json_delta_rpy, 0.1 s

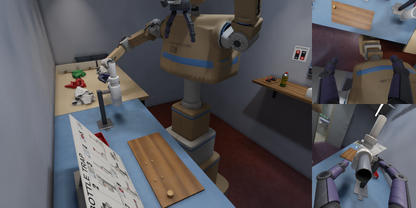R 385 -298 192, 25 97 0, 87 -22 43, 75, tips 0 -46 146, 0 45 147. L 254 125 472, 0 0 -100, 0 -100 0, 126, tips 0 75 146, 0 -74 147. Base. Camera 844 704 592, -55 -70 -46, -77 63 -3

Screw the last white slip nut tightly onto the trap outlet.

{"right": {"position": {"x": -7.2, "y": -15.0, "z": -1.0}, "grip": 0.64}, "left": {"position": {"x": -0.1, "y": 0.3, "z": 0.0}}}
